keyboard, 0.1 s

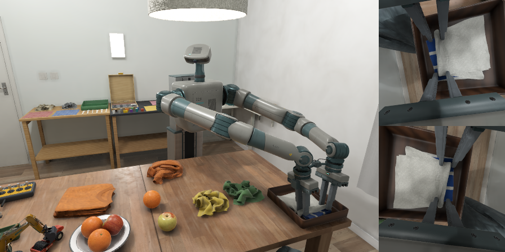R 503 675 855, 14 99 -6, 29 -10 -95, 26. L 622 674 891, -9 99 -13, -30 10 95, 26. Base. Camera 712, 0 32 95, 100 0 0

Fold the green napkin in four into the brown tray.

R> d1 s4 k1 L> d1 s4 k1 x3
